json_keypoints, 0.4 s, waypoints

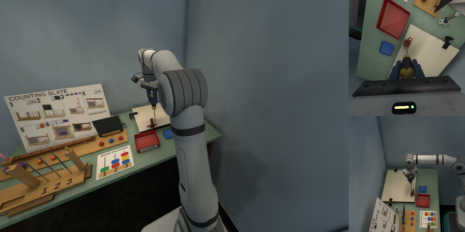R 594 -26 203, 0 -1 -100, 86 50 0, 31. Base. Camera 3 113 515, 74 -34 -58, -42 -91 0
{"arm": {"points": [593.0, -24.9, 323.0, 571.4, -38.6, 203.0, 615.8, -12.7, 203.0]}, "base": [0.0, 0.0, 0.000]}

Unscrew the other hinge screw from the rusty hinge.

{"arm": {"points": [594.1, -24.5, 322.9, 583.7, -21.5, 202.9, 602.5, -29.9, 202.8]}, "base": [0.4, 0.0, 0.000]}
